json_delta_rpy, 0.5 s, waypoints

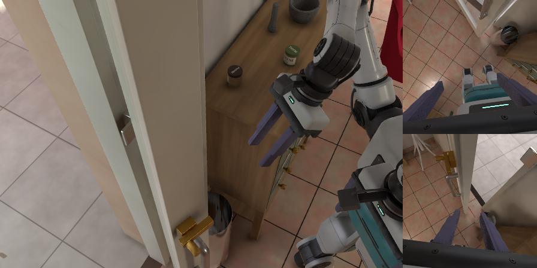R 398 -164 1267, 45 5 -89, 7 -100 -2, 48. L 300 77 1289, 0 -1 -100, 0 -100 1, 128. Camera 617 230 1946, -13 -57 -81, -97 25 -2

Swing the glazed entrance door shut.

{"right": {"position": {"x": 80.5, "y": 69.2, "z": -3.2}, "rotation": {"roll": 0.3, "pitch": -22.0, "yaw": 4.8}, "grip": 0.00}, "left": {"position": {"x": -0.2, "y": -0.3, "z": 0.0}, "rotation": {"roll": 0.3, "pitch": 0.1, "yaw": 0.0}}}
